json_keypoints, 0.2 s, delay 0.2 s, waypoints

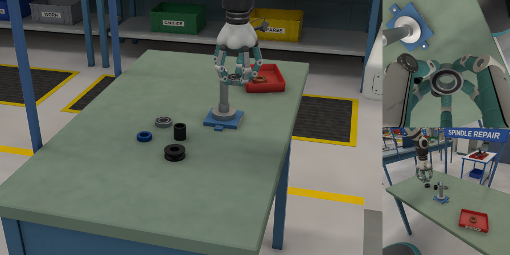R 503 -35 187, 0 0 -100, -14 99 0, 44, tips 0 -29 146, 29 -10 146, 18 25 146, -18 25 146, -28 -9 145. Base. Camera 91 1225 724, 35 -81 -46, -92 -39 -2
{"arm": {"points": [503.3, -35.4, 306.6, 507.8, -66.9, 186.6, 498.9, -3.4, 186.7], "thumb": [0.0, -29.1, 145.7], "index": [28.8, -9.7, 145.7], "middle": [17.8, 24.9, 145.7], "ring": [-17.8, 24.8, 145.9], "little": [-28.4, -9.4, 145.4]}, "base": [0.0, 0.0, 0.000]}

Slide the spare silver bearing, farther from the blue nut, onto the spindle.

{"arm": {"points": [555.2, -111.1, 315.4, 559.1, -135.7, 195.5, 552.2, -86.6, 195.4], "thumb": [0.0, -6.1, 133.7], "index": [-1.2, 1.3, 127.7], "middle": [-0.2, -2.1, 127.7], "ring": [1.1, -2.2, 126.9], "little": [0.5, 0.5, 128.5]}, "base": [-0.6, 0.6, 0.000]}
